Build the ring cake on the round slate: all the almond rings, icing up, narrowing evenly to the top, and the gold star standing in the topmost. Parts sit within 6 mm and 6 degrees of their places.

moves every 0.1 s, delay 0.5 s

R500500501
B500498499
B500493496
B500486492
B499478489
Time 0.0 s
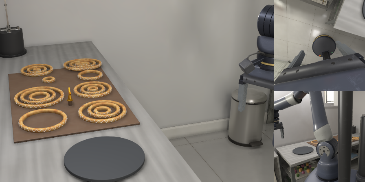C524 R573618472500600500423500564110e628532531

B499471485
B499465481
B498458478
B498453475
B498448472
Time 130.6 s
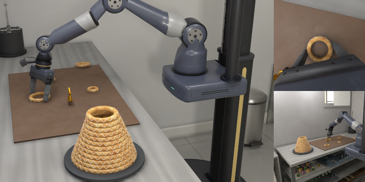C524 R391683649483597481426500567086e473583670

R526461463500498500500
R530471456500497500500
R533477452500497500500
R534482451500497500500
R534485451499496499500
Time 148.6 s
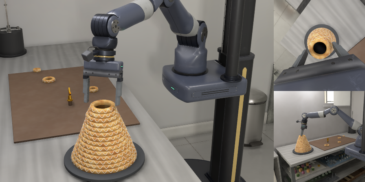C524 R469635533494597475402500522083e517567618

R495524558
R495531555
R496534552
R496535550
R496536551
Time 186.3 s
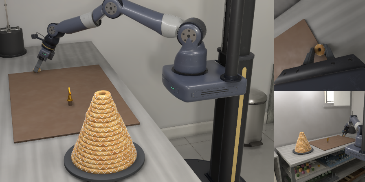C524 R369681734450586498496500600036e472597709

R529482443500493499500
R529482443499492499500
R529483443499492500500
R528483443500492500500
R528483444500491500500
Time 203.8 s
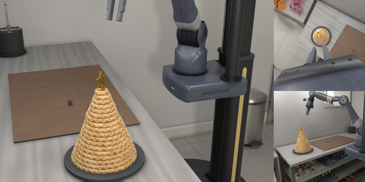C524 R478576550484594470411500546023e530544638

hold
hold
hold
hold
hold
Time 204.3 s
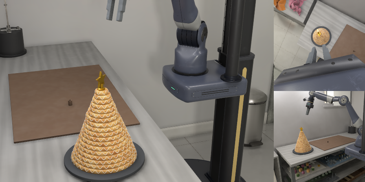C524 R478576550484594470411500546023e530544638

done
